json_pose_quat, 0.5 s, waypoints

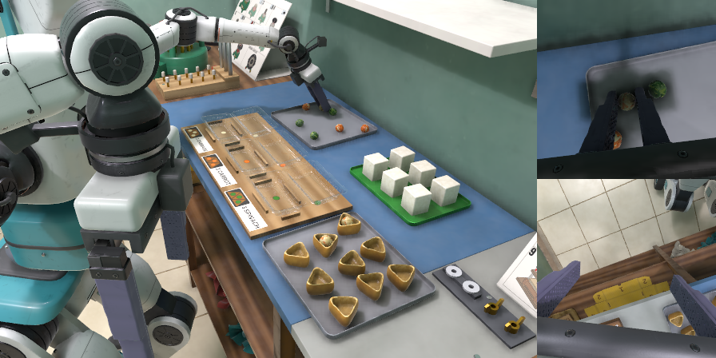R 342 -376 262, 0 0 -100, 0 100 0, 128. L 543 657 24, 44 24 -87, 49 -87 0, 25. Base. Camera 485 -688 616, -8 83 -55, 100 8 -1
{"right": {"position": [0.342, -0.376, 0.262], "rotation": [0.000, 0.001, 1.000, 0.000], "gripper": 0.128}, "left": {"position": [0.543, 0.657, 0.024], "rotation": [0.064, -0.935, -0.244, -0.250], "gripper": 0.025}, "base": [0.000, 0.000, 0.000]}

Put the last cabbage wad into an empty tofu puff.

{"left": {"position": [0.542, 0.653, 0.043], "gripper": 0.022}}
